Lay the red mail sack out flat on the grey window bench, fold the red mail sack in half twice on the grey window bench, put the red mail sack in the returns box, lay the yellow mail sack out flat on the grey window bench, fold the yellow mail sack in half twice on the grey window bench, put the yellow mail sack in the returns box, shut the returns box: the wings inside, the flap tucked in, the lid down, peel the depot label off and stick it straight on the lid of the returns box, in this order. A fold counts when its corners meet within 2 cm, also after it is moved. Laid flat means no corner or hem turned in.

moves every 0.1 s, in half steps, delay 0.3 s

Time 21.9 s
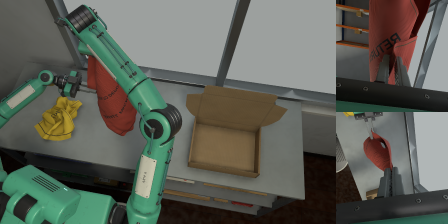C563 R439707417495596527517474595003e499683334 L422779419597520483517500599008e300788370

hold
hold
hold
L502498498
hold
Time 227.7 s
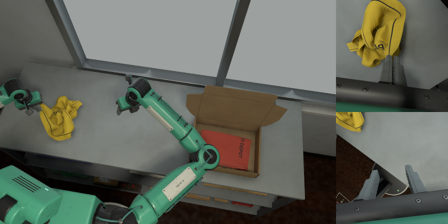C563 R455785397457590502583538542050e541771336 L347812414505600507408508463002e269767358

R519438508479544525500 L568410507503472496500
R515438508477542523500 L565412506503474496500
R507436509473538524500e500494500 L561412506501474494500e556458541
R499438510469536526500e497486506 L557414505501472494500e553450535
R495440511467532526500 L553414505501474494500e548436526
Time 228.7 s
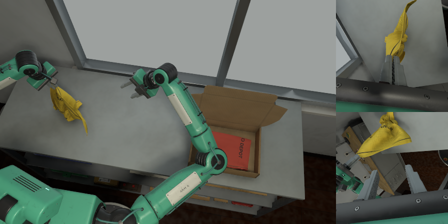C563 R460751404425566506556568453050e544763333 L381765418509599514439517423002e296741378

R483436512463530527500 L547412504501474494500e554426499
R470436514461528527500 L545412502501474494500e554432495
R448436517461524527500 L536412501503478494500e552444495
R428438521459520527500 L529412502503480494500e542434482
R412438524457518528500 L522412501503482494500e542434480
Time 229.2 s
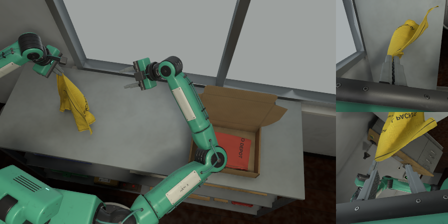C563 R457735408413549511521555419050e543759335 L395741420511598518461521410002e311722379

R406438524457518528500 L518412500503482494500e542448484
R410440522459516527500 L518418500501484494500e547458488
R418446519463514525500 L518424500501486494500e542454480
R437458514472512520500 L514442500501490496500e531456478
R459472509481508512500 L508460497502492498500e522470483
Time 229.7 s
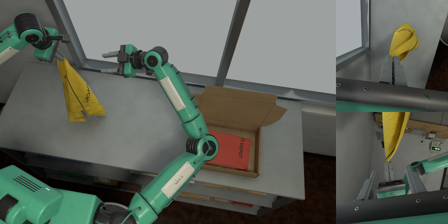C563 R436718415405530512494521402050e532753346 L402717421512597522479524405002e322706374

R480486503491504507500 L503480496
R494494499498502502500 L500494498
hold
hold
hold
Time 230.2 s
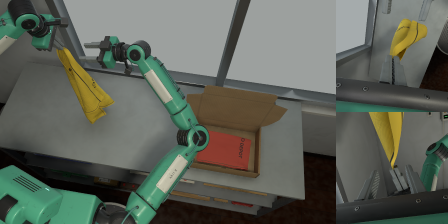C563 R424710418403521514485500401050e527750350 L405706422513596524487525404002e327699370

hold
L496498497
R499498496 L496500497
hold
R498498496 L498498496
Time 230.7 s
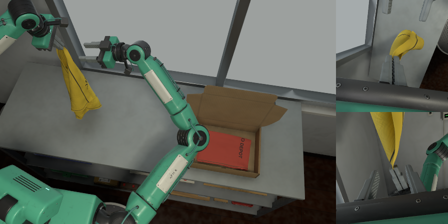C563 R424710418403521515485500401050e527750350 L405707422513596524487525404002e326699370

hold
hold
hold
hold
hold
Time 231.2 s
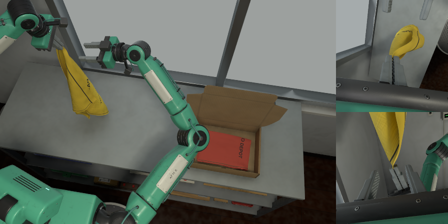C563 R424710418403521515485500401050e527750350 L405707422513596524487525404002e326699370

hold
hold
hold
hold
hold
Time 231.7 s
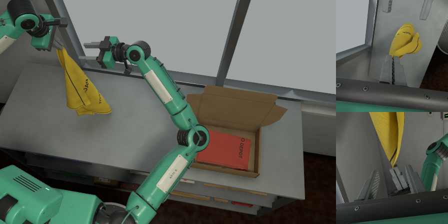C563 R424710418403521515485500401050e527750350 L405707422513596524487525404002e326699370

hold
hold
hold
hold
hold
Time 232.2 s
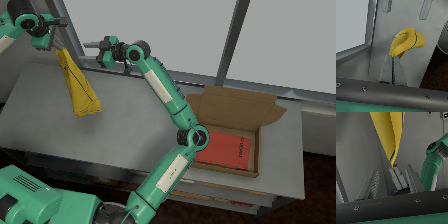C563 R424710418403521515485500401050e527750350 L405707422513596524487525404002e326699370

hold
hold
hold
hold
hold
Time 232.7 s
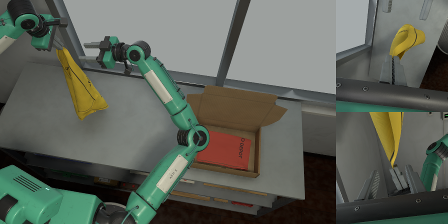C563 R424710418403521515485500401050e527750350 L405707422513596524487525404002e326699370

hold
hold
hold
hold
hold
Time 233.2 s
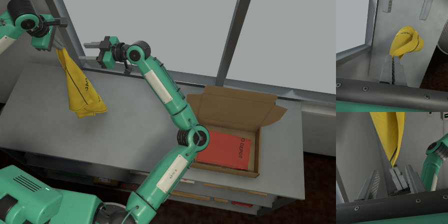C563 R424710418403521515485500401050e527750350 L405707422513596524487525404002e326699370

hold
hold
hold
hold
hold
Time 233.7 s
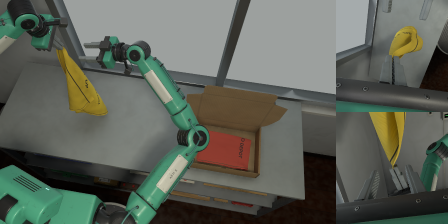C563 R424710418403521515485500401050e527750350 L405707422513596524487525404002e326699370

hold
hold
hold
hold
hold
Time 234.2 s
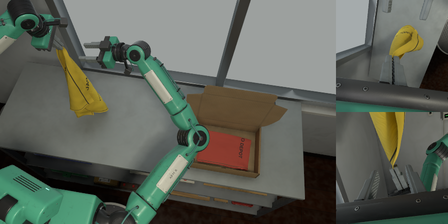C563 R424710418403521515485500401050e527750350 L405707422513596524487525404002e326699370

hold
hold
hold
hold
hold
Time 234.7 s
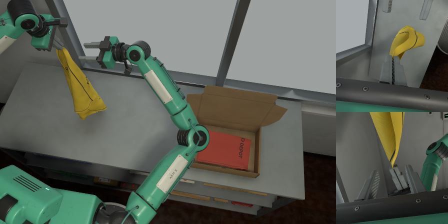C563 R424710418403521515485500401050e527750350 L405707422513596524487525404002e326699370

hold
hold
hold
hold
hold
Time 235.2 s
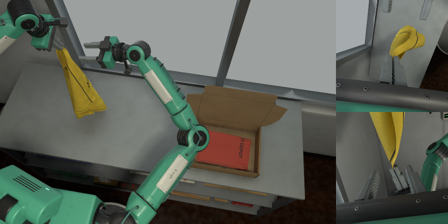C563 R424710418403521515485500401050e527750350 L405707422513596524487525404002e326699370

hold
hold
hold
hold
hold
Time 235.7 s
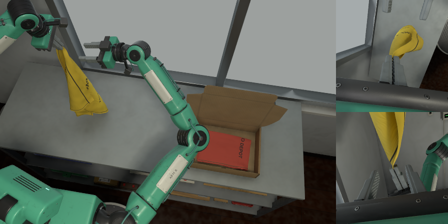C563 R424710418403521515485500401050e527750350 L405707422513596524487525404002e326699370

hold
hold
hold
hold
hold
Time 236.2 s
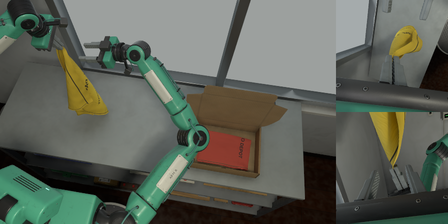C563 R424710418403521515485500401050e527750350 L405707422513596524487525404002e326699370

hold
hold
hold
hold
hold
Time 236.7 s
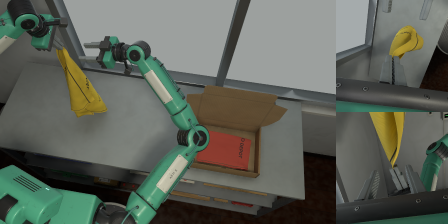C563 R424710418403521515485500401050e527750350 L405707422513596524487525404002e326699370

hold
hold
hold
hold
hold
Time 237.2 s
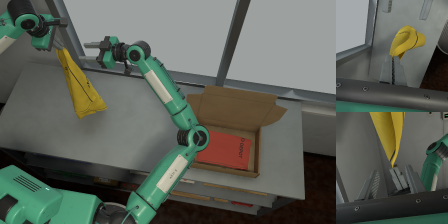C563 R424710418403521515485500401050e527750350 L405707422513596524487525404002e326699370

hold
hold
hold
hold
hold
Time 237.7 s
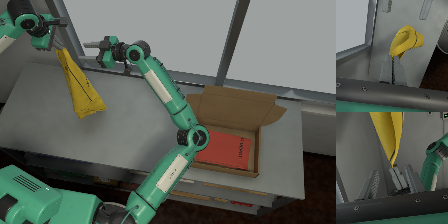C563 R424710418403521515485500401050e527750350 L405707422513596524487525404002e326699370

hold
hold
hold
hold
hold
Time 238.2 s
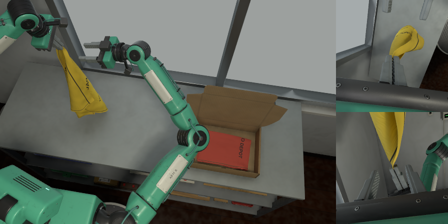C563 R424710418403521515485500401050e527750350 L405707422513596524487525404002e326699370

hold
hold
R499500496
R502514498500496500500
R506532499500492500500
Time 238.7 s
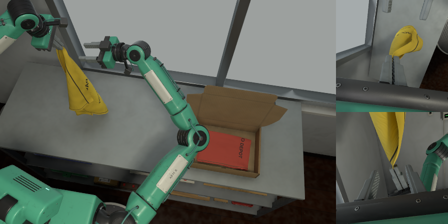C563 R424710418403521515485500401050e527750350 L405707422513596524487525404002e326699370

R512558500500486500500
R516584500500478498495
R518600502500474498500
R518606502500474500497e487564506
R516608500500474500500e485556506
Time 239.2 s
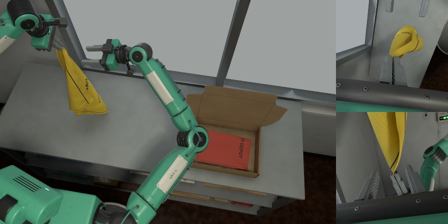C563 R426720418402521507493500400050e527759351 L405707422513596524487525404002e326699370

R512606498500474498500
R501604496500476498500
R493598495500478500497
R491598493500478498500
R489596493500480498500e467534512
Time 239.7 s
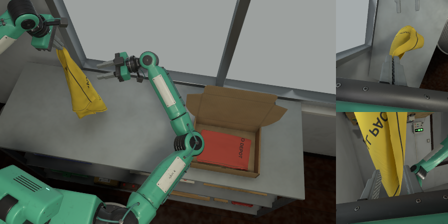C563 R431749419404521482518500402042e523775352 L405707422513596524487525404002e326699370

R489590493500482498500e469530510
R491578493502484500500e469528510
R493558495502488500500
R496536497500492498500 L499498496
R498518496500496498500
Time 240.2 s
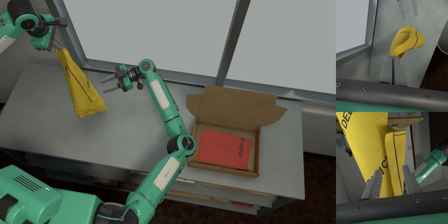C563 R429775417409521464536500407039e515786354 L405707422513596524487525404002e326699370

hold
hold
R500496498500500500500
hold
R498498496
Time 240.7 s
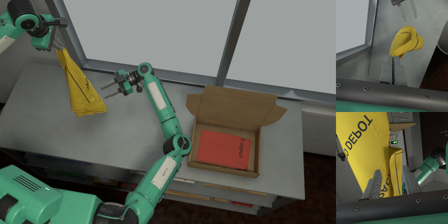C563 R428782417411521460541500409039e513788355 L405707422513596524487525404002e326699370

R498498496
hold
R498498496
R491500491500498500500
R480504482500496500495
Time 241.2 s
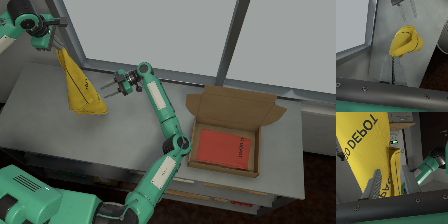C563 R428782417411521460541500409039e513788355 L405707422513596524487525404002e326699370

R464506474500494500500
R451508468500492500490
R447508467500490500500
R454508472500492500497
R465506480
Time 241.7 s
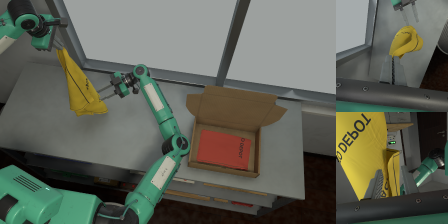C563 R421784412413521456545500411029e511790355 L405707422513596524487525404002e326699370

R478502487500498500500
R491500491
hold
R500498498
R500496498502500500474
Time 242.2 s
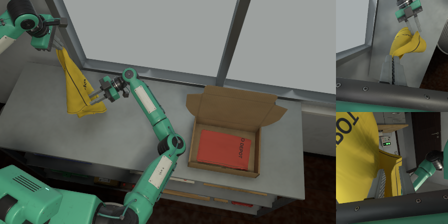C563 R413786408415521452549500413026e507792356 L405707422513596524487525404002e326699370

hold
hold
hold
hold
hold
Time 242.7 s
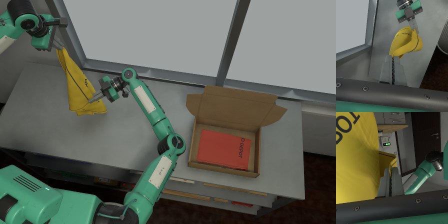C563 R413785408415521452549500413002e507792356 L405707422513596524487525404002e326699370

hold
hold
R500500500
hold
R500498498
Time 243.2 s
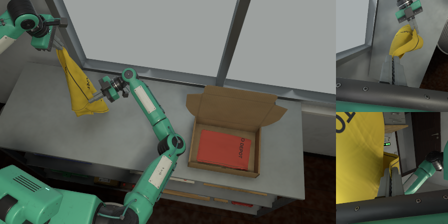C563 R413785408415521452549500413002e507792356 L405707422513596524487525404002e326699370

hold
hold
hold
hold
hold
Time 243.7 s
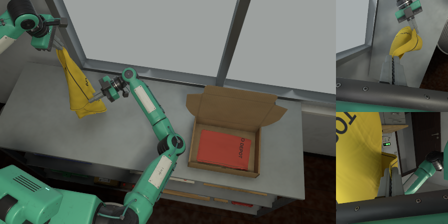C563 R413786408415521452549500413002e507792356 L405707422513596524487525404002e326699370

hold
hold
hold
hold
hold
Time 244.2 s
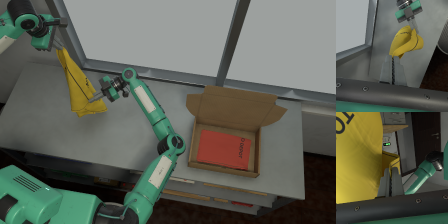C563 R413786408415521452549500413002e507792356 L405707422513596524487525404002e326699370

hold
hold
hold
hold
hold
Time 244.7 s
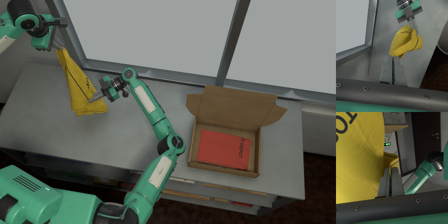C563 R413786408415521452549500413002e507792356 L405707422513596524487525404002e326699370

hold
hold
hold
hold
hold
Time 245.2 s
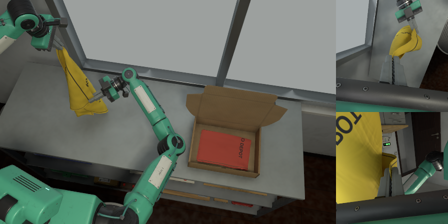C563 R413786408415521452549500413002e507792356 L405707422513596524487525404002e326699370

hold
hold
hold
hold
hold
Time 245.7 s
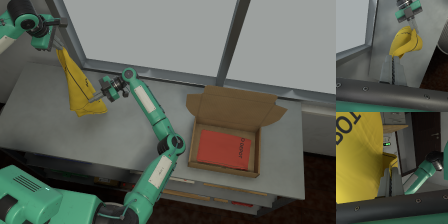C563 R413786408415521452549500413002e507792356 L405707422513596524487525404002e326699370

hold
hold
R506494499502502498500 L498498500502500500500
R514490502505504495500 L495500505504500499500
R523484507509510489500e524470499 L491500509506500499500
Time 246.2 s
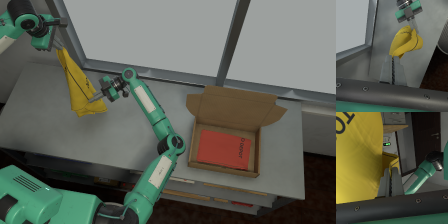C563 R413786408415521452549500413002e507792356 L405707422513596524487525404002e326699370

R532478514510514485500 L488500514508500499500
R543470519516518482500 L486502520508498501500
R552466526519522477500 L482504529510498501500
R561458534523526473500 L483504539514500500500
R566452546524528469500 L480506549516500500500
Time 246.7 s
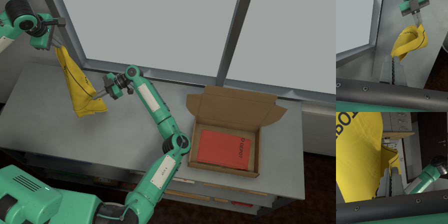C563 R420781412414535463540503408002e515784355 L402707426513595529487531406002e324700370

R566450554524528469500 L483508557516498500500
R565450562526530468500 L484510565514498500500e507512509
R564448570526530468500 L489512572514498500500e515512510
R564446576526530468500 L494512577516498500500e522516513
R563446581524530469500e487424508 L496514581516500500500e527518519
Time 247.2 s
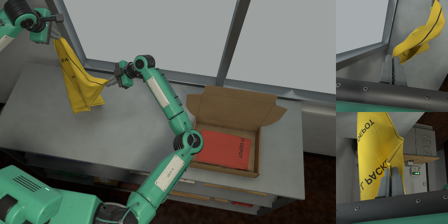C563 R437769426422563496518516403002e525766352 L398710441513590541488542410002e322703372

R559446583524528469500e477426511 L496514581516500500500e531520520
R555446584524528469500e470432514 L496514579516498500500e535522520
R551446580524528471500e462440515 L498516577514498500500e541522519
R549444580524528471500e456442516 L502518576514498500500e543522519
R546446575522526471500 L505518570514500500500e545524518
